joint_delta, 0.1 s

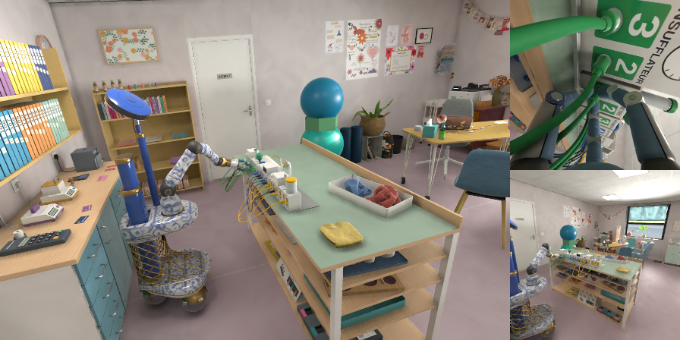R joints -3 37 39 106 58 -63 -32, 675 201 904, 94 -17 -28, 20 -37 91, 9, tips 0 -11 145, 9 7 145, -14 6 146. Torso joints 354. Base. Camera 282 -1806 1660, 20 91 -36, 97 -24 -8

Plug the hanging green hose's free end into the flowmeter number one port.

R543498532501488542578506t500523486i475484479m530485478 B500500500
